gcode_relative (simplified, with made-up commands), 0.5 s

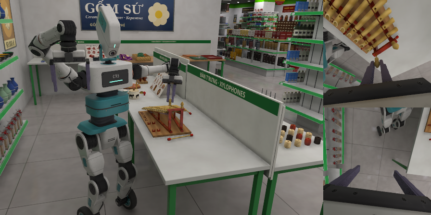R 419 -429 447, 0 0 -100, 50 87 0, 128. L 377 266 240, 21 -35 -91, 86 51 0, 20. Base. Camera 1503 -956 739, -67 68 -31, 71 71 2

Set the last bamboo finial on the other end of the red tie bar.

T2 G91 G1 X-0.5 Y0.7 Z-23.5 A0.0 B0.0 C0.5 S0.0
